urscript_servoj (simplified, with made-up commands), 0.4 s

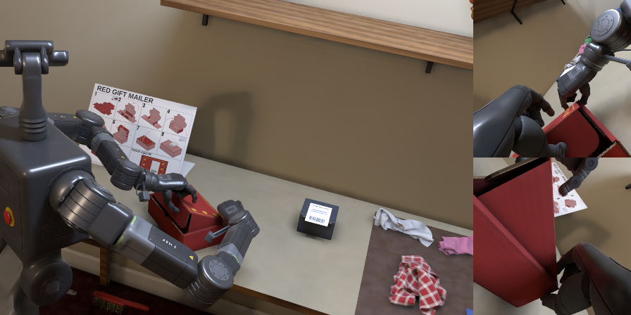R joints 49 42 -60 82 110 -32 -78, 567 -122 57, 44 31 -84, 19 89 43, 10, tips 15 29 124, 15 65 126, 7 44 75, -10 40 66, -21 39 60. L joints 71 21 -95 121 2 -83 87, 439 -57 140, 45 -16 -88, -83 29 -48, 29, tips 14 -15 124, 15 -76 126, 6 -43 74, -10 -40 66, -22 -39 60. Torso joints 321. Base. Camera -495 -1154 1114, 63 61 -48, 74 -67 12
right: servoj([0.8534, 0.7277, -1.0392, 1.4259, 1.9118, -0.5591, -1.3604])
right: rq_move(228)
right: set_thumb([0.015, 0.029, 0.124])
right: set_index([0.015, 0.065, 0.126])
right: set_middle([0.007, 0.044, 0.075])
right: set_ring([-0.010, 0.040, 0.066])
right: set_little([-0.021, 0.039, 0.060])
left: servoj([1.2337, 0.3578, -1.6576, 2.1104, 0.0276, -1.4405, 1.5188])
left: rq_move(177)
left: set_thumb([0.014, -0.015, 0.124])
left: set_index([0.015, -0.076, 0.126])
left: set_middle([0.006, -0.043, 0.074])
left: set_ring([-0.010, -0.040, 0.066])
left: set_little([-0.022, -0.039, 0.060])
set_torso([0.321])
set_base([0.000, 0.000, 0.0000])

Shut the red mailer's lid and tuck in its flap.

right: servoj([0.8524, 0.7290, -1.0405, 1.4296, 1.9102, -0.5565, -1.3571])
right: rq_move(230)
right: set_thumb([0.016, 0.030, 0.124])
right: set_index([0.014, 0.065, 0.125])
right: set_ring([-0.010, 0.040, 0.067])
left: servoj([1.2269, 0.3561, -1.6617, 2.0932, -0.0006, -1.4338, 1.5245])
left: rq_move(218)
left: set_thumb([0.015, -0.022, 0.124])
left: set_little([-0.021, -0.040, 0.060])
set_base([0.000, 0.000, -0.0002])
